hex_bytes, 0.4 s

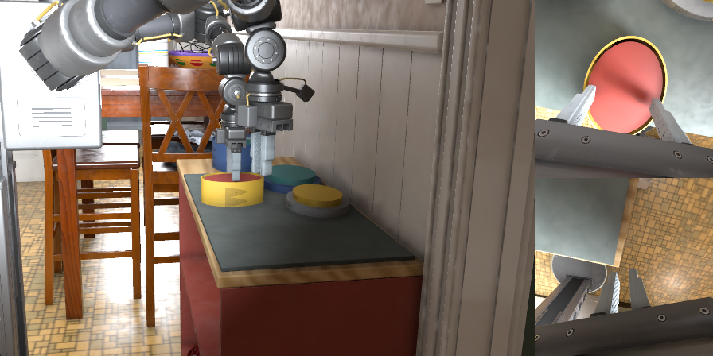R -4 245 1101, 0 100 0, 62 0 -79, 15. L -80 365 1573, 0 100 0, 20 0 -98, 80. Base. Camera 451, 1 23 97, 100 -2 0

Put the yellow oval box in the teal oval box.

800800800800800800DC17F58018468007FF7C745D800800800
